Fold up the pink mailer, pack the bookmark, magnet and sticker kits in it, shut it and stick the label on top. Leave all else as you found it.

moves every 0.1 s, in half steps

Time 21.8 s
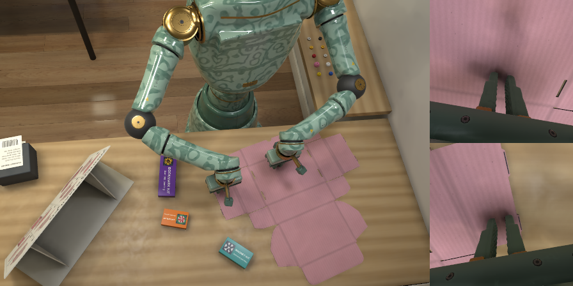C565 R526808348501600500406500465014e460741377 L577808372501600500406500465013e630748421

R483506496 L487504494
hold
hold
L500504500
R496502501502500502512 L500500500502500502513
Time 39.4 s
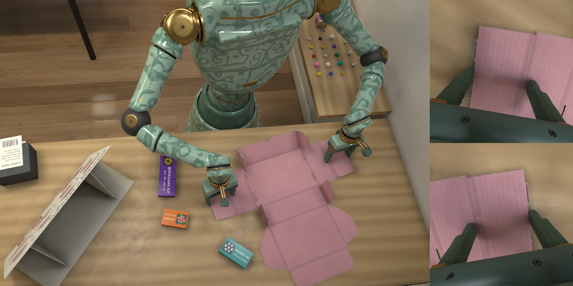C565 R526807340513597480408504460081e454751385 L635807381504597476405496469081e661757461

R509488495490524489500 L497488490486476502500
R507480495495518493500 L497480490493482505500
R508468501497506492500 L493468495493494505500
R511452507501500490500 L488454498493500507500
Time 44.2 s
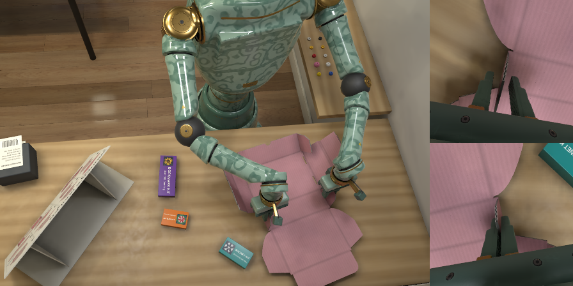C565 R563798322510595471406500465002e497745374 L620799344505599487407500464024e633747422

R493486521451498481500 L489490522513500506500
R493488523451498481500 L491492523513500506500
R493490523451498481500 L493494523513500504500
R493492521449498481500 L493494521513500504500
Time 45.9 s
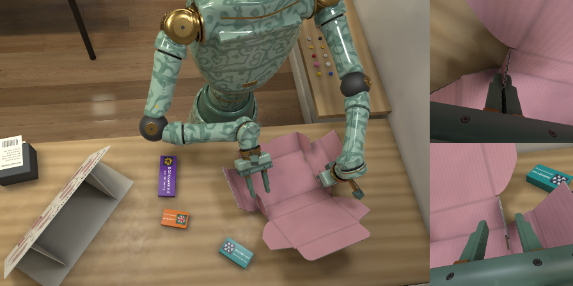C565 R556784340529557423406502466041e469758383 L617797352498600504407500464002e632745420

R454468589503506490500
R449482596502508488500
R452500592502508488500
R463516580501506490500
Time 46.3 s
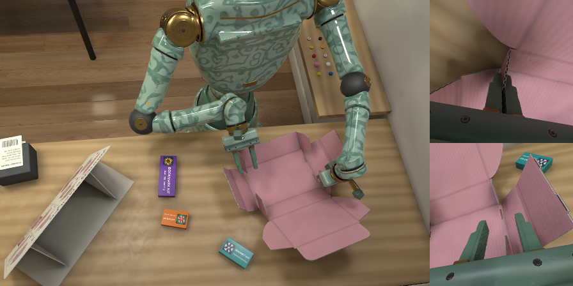C565 R546782359531556423405511470041e459763391 L617797352498600504407500464002e632745420

R478540562
R492558544500502500493
R497562533
R498552529
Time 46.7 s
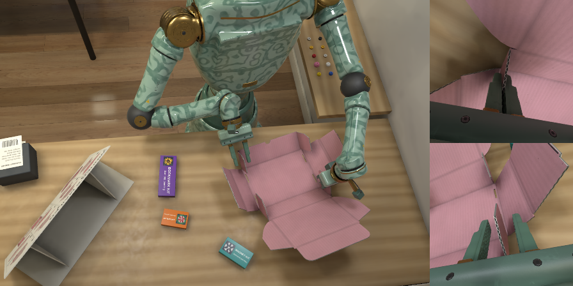C565 R544794368530556423405512471034e456768398 L617797352498600504407500464002e632745420

R499530518
hold
hold
hold
hold
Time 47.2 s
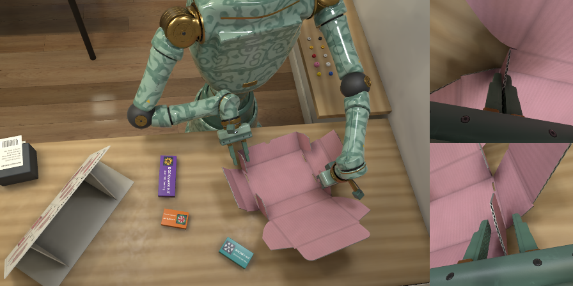C565 R544796370530556423405512471034e456769400 L617797352498600504407500464002e632745420

R500500502500500498466
R502500500502500500500
R505500491521498509500
R507500481543498520500
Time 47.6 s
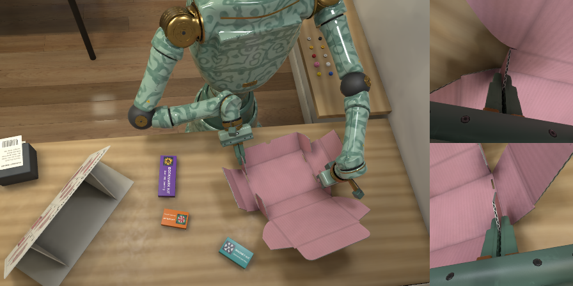C565 R544796369528565429405511472002e457769399 L617797352499600504407500464003e632745420

R511502476552496525500e540480454 L500500502498502498500
R511502476554494527500 L498500502494502499500
R511504478552492527500 L497500507485502496500
R512506482548488528500 L495498509477502491500
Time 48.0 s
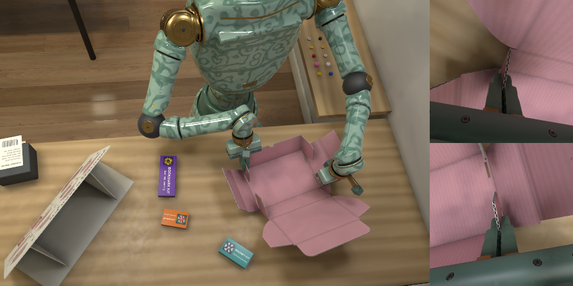C565 R547797364516591462405503469002e466764389 L617797352502600496407500464003e635747423

R510506484544488524500 L496498513472502488500
R508506487541492520500 L496500513470502488500
R506506487534498515500 L496502515468502488500
R505506489530500514500 L496500515468502486500
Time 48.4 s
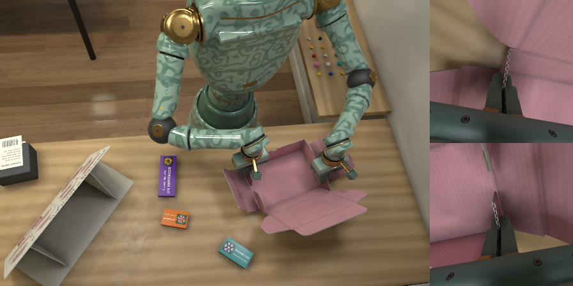C565 R549799361505599490407501464002e475758382 L616797355511596473407500464003e643753432

R503504492524500511500 L494500515466502487500
R501502494517500508500 L494502513464502485500e515534546
L494506513462502485500
R500500500 L494504515462500485500
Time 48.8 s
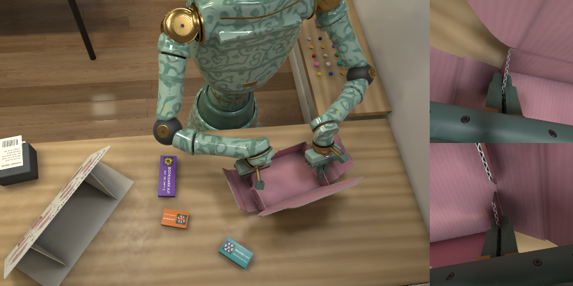C565 R549799360500600501407501464002e480755379 L615798358520583448407500464003e647760442

L494504513464500485500
L495506511468502486500
L497504507480502491500
hold
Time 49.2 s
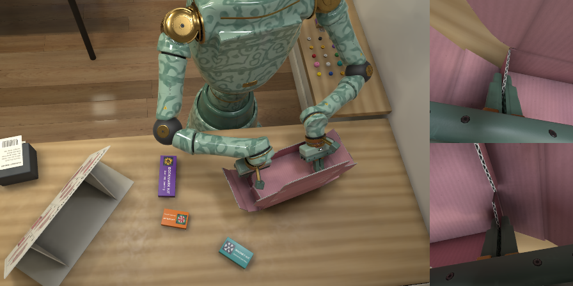C565 R549799360500600500407500464002e480755379 L614799360526571435407500464003e648764449

hold
hold
R500492500500500502521
R500480500500500502527
R499450496500502500500
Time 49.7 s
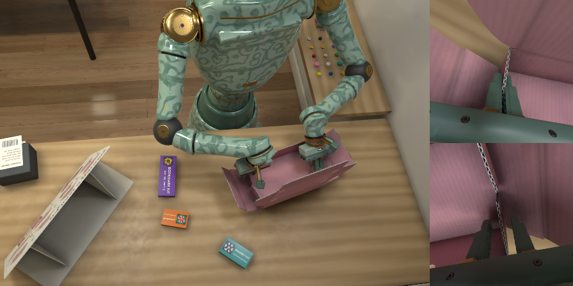C565 R549797360500600501407500464029e480754379 L614799360525571434407500464002e648764449

R494420489497502494500
R481406466487498480500
R464410445479496467504e425492511
R440436432482496458500e406520536
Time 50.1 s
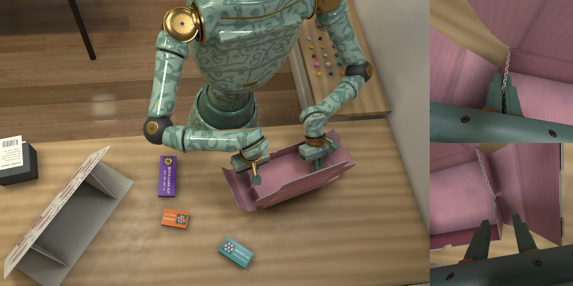C565 R545779353514599492408510462033e471747376 L614799360525571434407500464002e648764449

R421464426492496455504e400530550
R405494429504494457500e407528558
R400516435514492460503e427522553
R416538447517492465500
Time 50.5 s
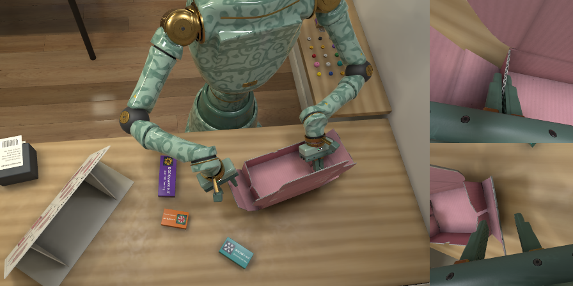C565 R527776339544590495417538459040e452753387 L614799360525571434407500464002e648764449

R442556458516492469500
R476578473511494476500
R500590486507496481500
R508562497
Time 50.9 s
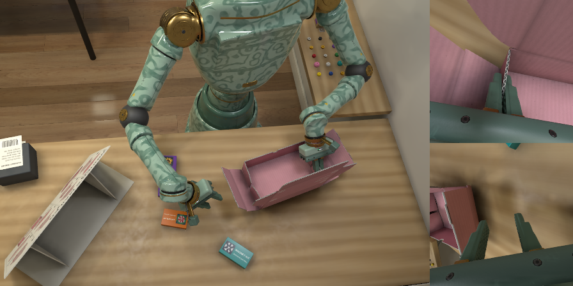C565 R520791332561579506429557460040e453760392 L613799360525571435407500464002e648764449

R504524501
hold
hold
R500500500500500500500
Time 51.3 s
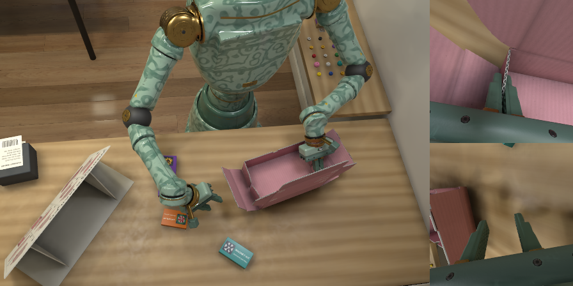C565 R520794332561579506429558460040e454761393 L613799360525571434407500464002e648764449

hold
R521494507499500496507
R558488522497498490500
R579482531489498495511
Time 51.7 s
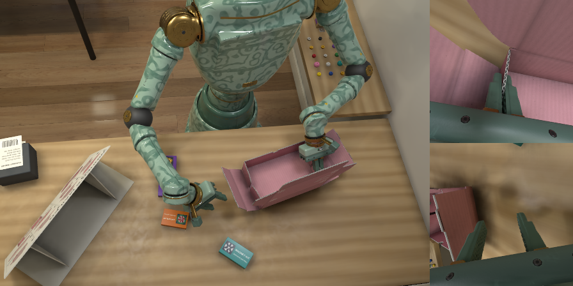C565 R525793333564577505431560459047e456763393 L613799360525571434407500464002e648764449

R579478531479504507500
R572474526472508516507e523516503
R566472525471510520500e530514496
R564478523475510520500e537510491
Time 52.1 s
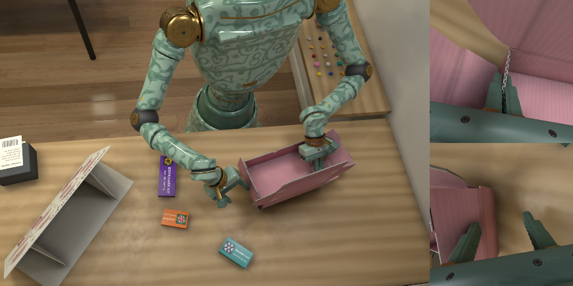C565 R541788340556582488424545453064e461766394 L613799360525571434407500464002e648764449

R566490525482508515500e545510490
R566504527490506512500e553512492
R568512527493504509503
R558524524496504513500
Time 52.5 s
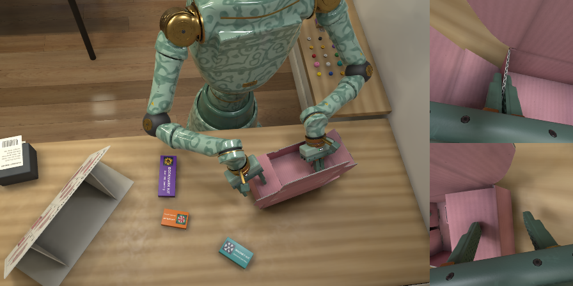C565 R553788344547585477418533453065e471768392 L614799360526571435407501464003e648764449

R534536515493508521500
R511544507490512528488
R496548501488514532500
R492548497488514530486
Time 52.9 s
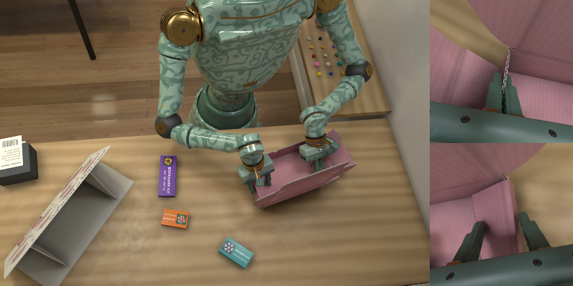C565 R559796346528590468410513459054e480770392 L614799360525571435407500464003e648764449

R492548497491512523500
R492538499494506515491
R490522497
R492512499500500502490
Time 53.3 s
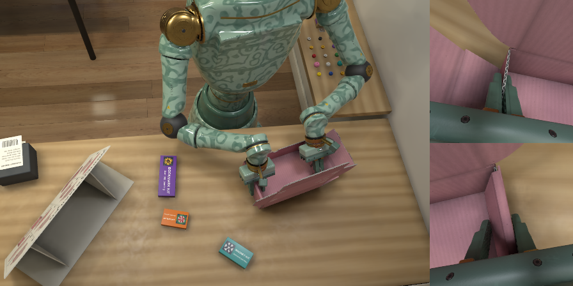C565 R557803346515591462407501464032e483771393 L614799360525572435407500464003e648764449

R490506497
R487506496500500502490
R485506496500500502490
R487508496499500504490
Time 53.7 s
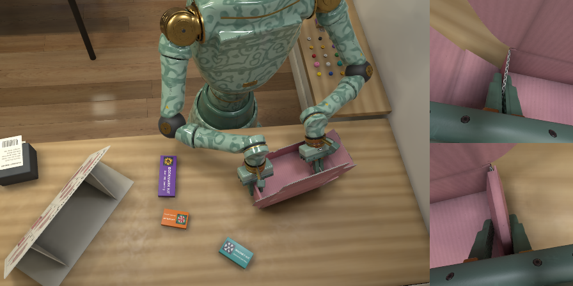C565 R556804345517591463407503464024e481771393 L613799360525572435407500464003e648764449

R489514495499500506490
R489516495499500506490
R490516497499502506490
R492518497499502506490
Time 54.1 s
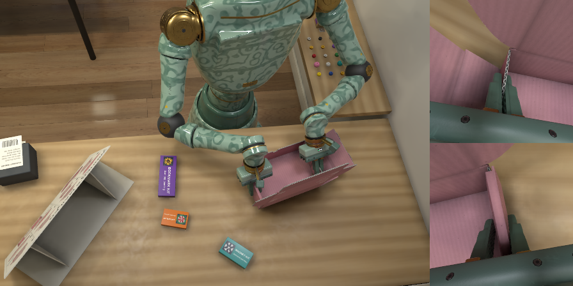C565 R556804345517591463407503464021e481771393 L613800360525572436407500464002e648764449

R492522497
R492524497
hold
hold
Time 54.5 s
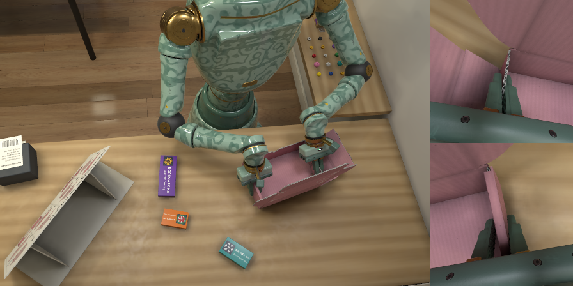C565 R556804345517591462407502464019e481771393 L613800360525572436407500464002e648764449

hold
R492510497
R492500497
R493498497501500504490e504502501
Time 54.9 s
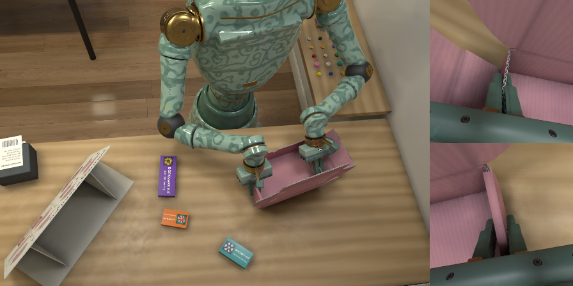C565 R555804345516591463407502464016e481771393 L613799360525572435406500465003e648764449

R496498499499500504491
R498498500499500504493
R498500500501500504493
R498500500500500502494
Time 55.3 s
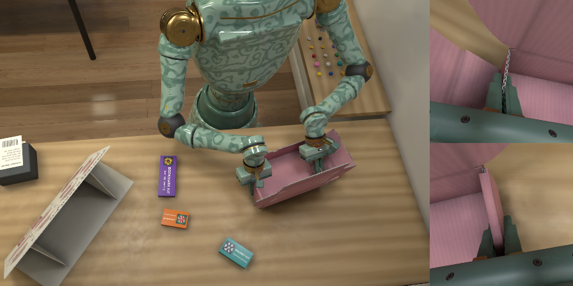C565 R555804345515591462407501464009e481771393 L614799360525572435407500464002e648764449

R500498500500500502495
R500498500500500502495
R500500500500500502495
hold
R500504502
R500510502
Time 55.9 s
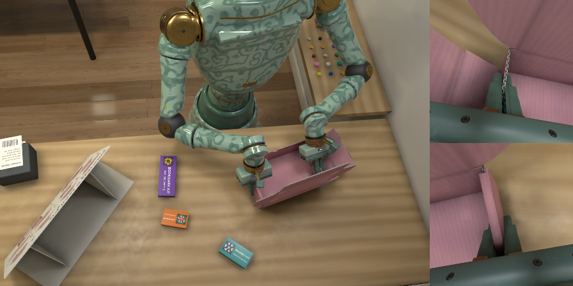C565 R555804345515591462407500464009e482771393 L614799360525572435407500464002e648764449

R500514502
R498518502500500500510
R498518502498500500504
R498520500
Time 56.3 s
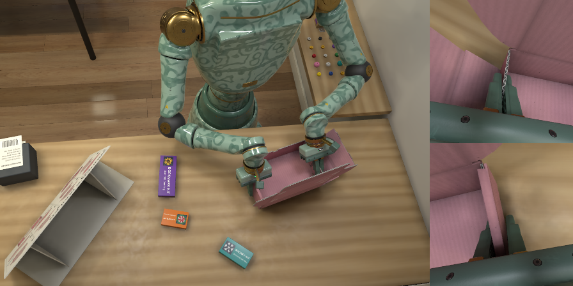C565 R555805345515592464407500464013e482771393 L614799360525572435407500464002e648764449

R500510498
R500512498
R500514498
R500516498
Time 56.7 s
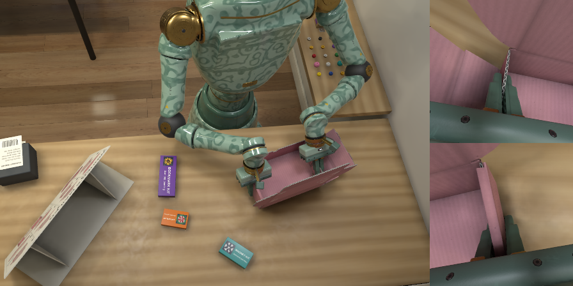C565 R555806345514592464407500464013e482771393 L614799360525572435407500464002e648764449

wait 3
R500516498
hold
R500520498
hold
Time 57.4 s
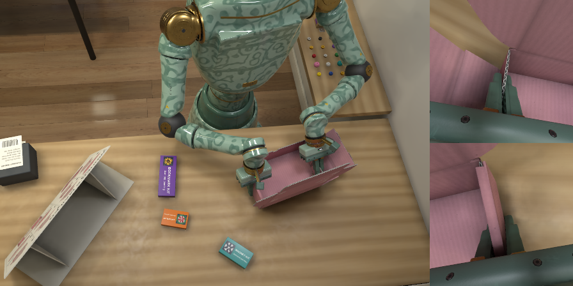C565 R555806345514593465407501463013e482771393 L614799360525572435407500464002e648764449

R499520496
hold
hold
R499508496 L498494500496502499520
R499500496 L497484505496502499527
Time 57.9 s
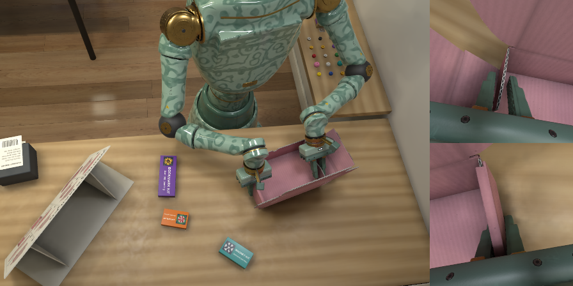C565 R555806345514593466407500463013e482771393 L614799360525572435407500464019e648764449

R499500496 L495458521
L493434535502500502500
R500502498 L502426544518502514500
L517430546534506526500
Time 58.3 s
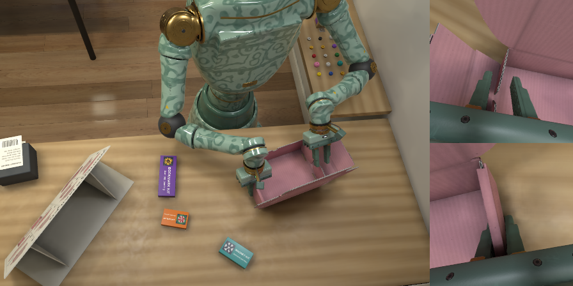C565 R555806345514592464407500464013e482771393 L613786368519578441406497466029e651762450

L531436546545510536500
L541442545548512542505
L560458542536512543500
L580476535523512545510
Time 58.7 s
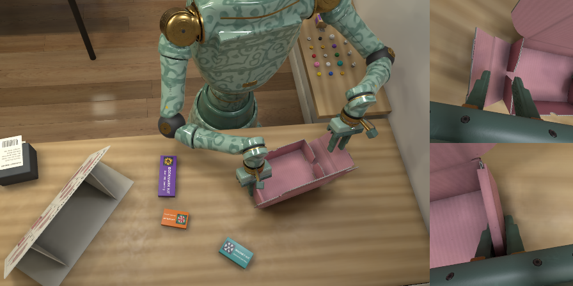C565 R555805345515592464407500464013e482771393 L623776378490593465407479471041e662750453

L597496531506512546500
L604514524496512545500
L591536513491508540500e508522568
L565554505491506534500
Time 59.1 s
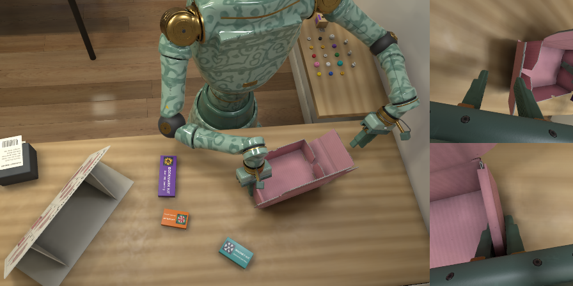C565 R555805345515592464407500464013e482771393 L643780382459584465416450479041e668750470

L532576496491506525500
L509586489492504517503
L497560490495502509500
L495524497
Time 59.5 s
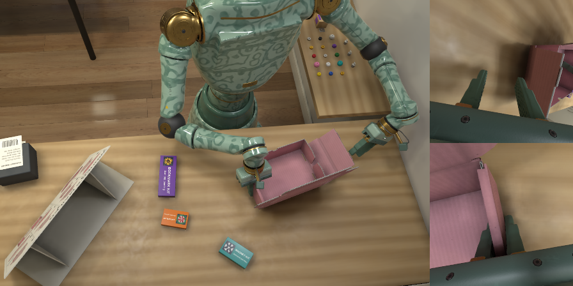C565 R555805345515592463407500464013e482771393 L646793380448577462422440484044e663759472

hold
hold
hold
hold
L466494487496500501504
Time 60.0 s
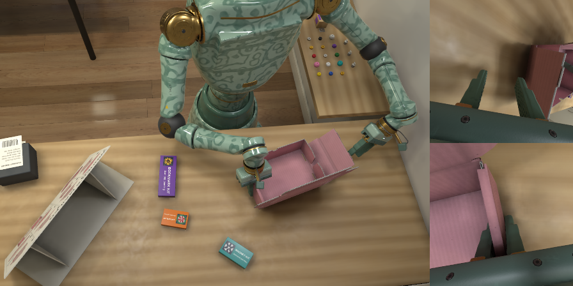C565 R555805345515592463407500464013e482771393 L645794380449577462422440484044e663759472

L430488474492500499514
L419482469490498487500
L425476470490494473507
L432472473491490465500
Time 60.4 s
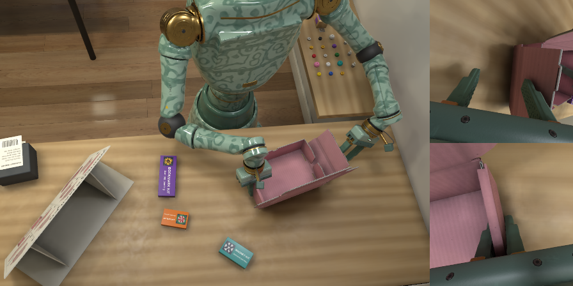C565 R555805345514592463407500464013e482771393 L630790374457579457417447486065e660762469

L436474475493490465500e480508460
L438484474494492473500e471512454
L434498475497494482500e465514450
L434508475502494488500e460516449
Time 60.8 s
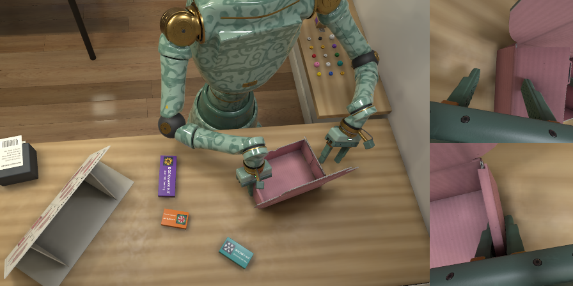C565 R555805345514592463407500464013e482771393 L617787369477584451408465481064e655764460

L434516477505496489500e457514450
L451530485508494483500e460512457
L475540493509490477491e463510467
L494546499512486472500
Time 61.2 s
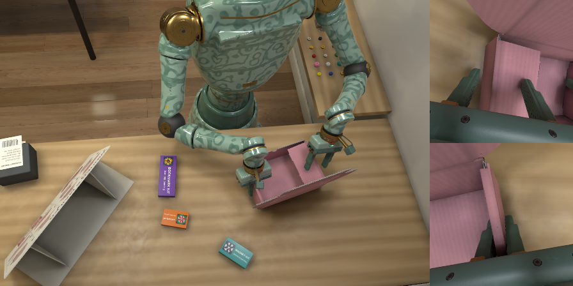C565 R555805345514592463407500464013e482771393 L607792365490588453406476475057e646766450

L507552503514486468482
R502506500 L508562503514488470500
L510550503511490476491
L511528505506494487500
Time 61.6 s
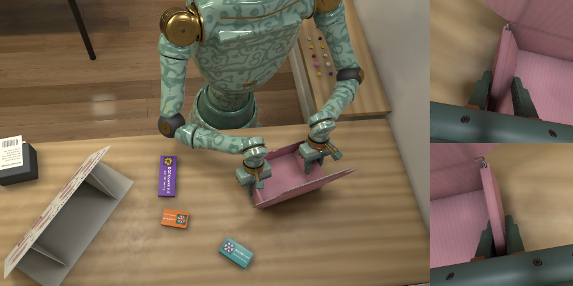C565 R555805345514592463407500464013e482771393 L608801365513591461406498465030e640768446

L509514505503498495490
L511504505
L508502503500500500491
L508502503
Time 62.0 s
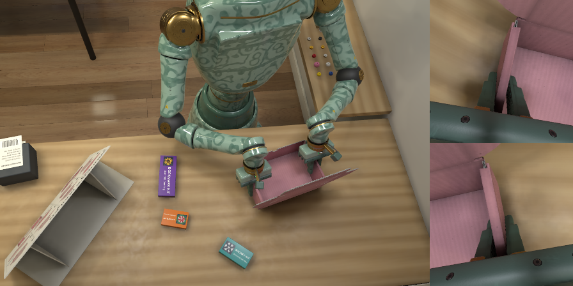C565 R555805345514592463407500464013e482771393 L610803366515591462407500464015e641768446

L508502503500500500493
L508502503500500500493
L504502501500500500495
L504502499500500500495
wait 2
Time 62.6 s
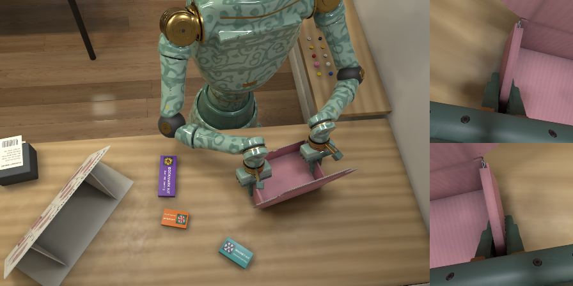C565 R555805345514592463407500464013e482771393 L611803367514591462407500464009e642768447

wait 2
L504508499
L504512499
L504518501
L504522501500500500510
L504524501502500500504
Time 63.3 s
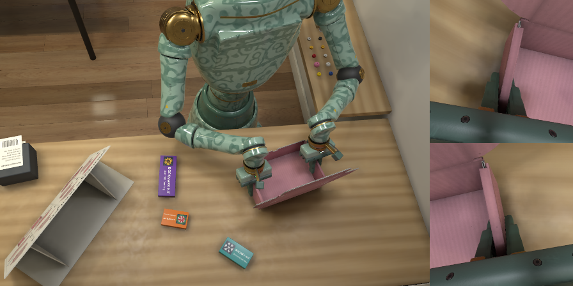C565 R555805345514592463407500464013e482771393 L611805367515591462407500464019e642768447

L502516498
L504514499
L504516499
L504518499
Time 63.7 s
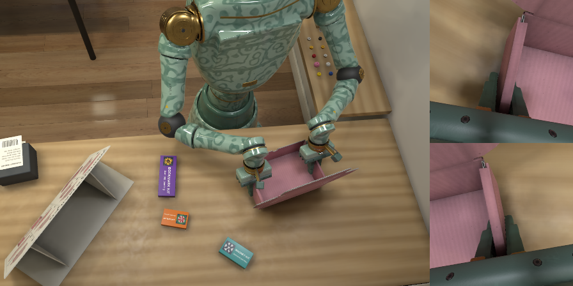C565 R555805345514592463407500464013e482771393 L611806367513592463406499465014e641768447

L504518499
L504520497497498496500
L504520497
hold
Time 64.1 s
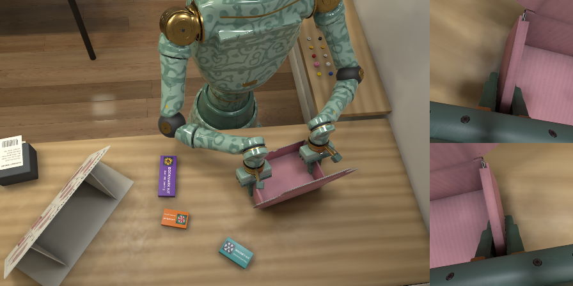C565 R555805345514592463407500464013e482771393 L611806367513592464407499465014e641768447

hold
R500490500498500498513 L504504497495498497513
R500472502498500498515 L504484499495498497515
R497438508 L501444508
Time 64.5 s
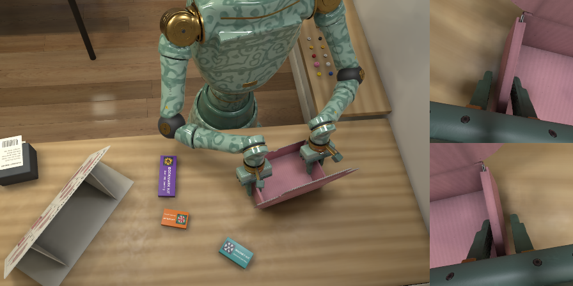C565 R555802345515592463407501464028e482771392 L611804367514592464407500464029e642768447

R492412517498502500500 L495408519
R485402520500508500500 L494396529498492500500
R478412515504518497510 L499404533503480504500
R464442501510538497500e492468471 L505426538505460509500
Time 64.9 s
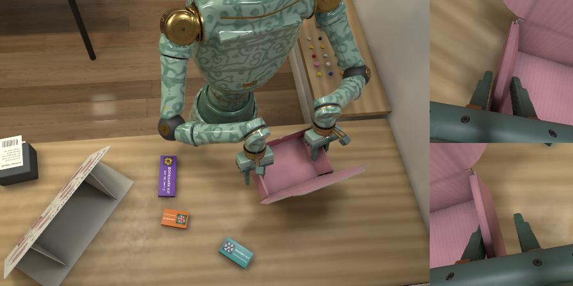C565 R551783349513592463404503473039e482767388 L610784374515592465411497455029e645763444

R450472491515560494509e470452460 L512448545508444515500e547432475
R439490486519572493500e451436454 L515460550513434518500
R426498476520580495505e447438465 L526462555513426518500
R500500500498498500500e502502502 L500500498500502500500
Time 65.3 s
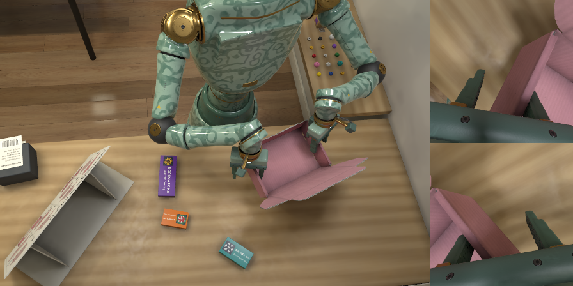C565 R545780350509596474402513513071e475756381 L608779380515596476429494430055e651751438

R514502502491474505500e516518510 L504504497498508498487
R504502501495494507500
hold
hold
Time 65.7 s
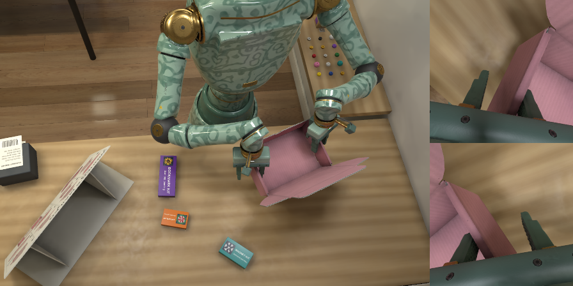C565 R547780351511595471401511500059e477759382 L608780380515596475427494432039e650753439

hold
hold
R493506495496504501500 L501504496496500499500
R488514490490504499500 L500514488492502497500
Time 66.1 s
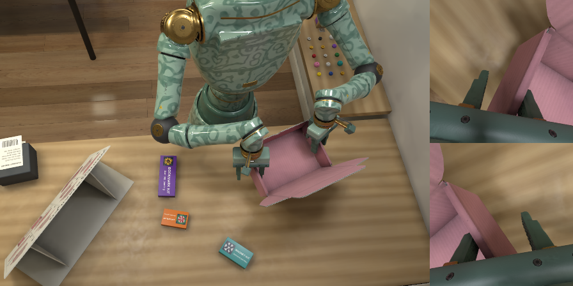C565 R547781350511595470401511501059e477759382 L608780379516595473427493433040e650753439

R486526486486504498500 L499526482485502496500
R486536484483506496500 L499536478483504494500
R485544482481508495500 L498544474481504493500
R483546482481508495500 L498548474481504493500
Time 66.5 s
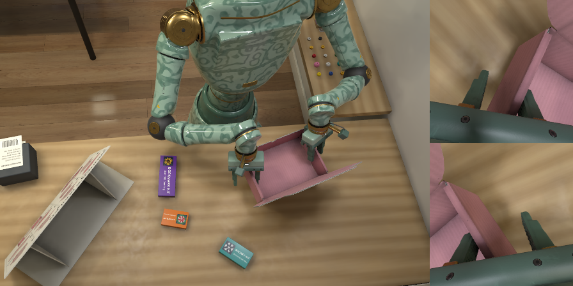C565 R545789347513590458401516503059e474766388 L607789374518591462424488436040e645763443

R484546484481506497500 L499546476481504495500
R486544486483506496500e478522529 L499542478483504494500
R488540488486506498500 L502538484487504496500
R489536491490504499500 L503536490492502497500
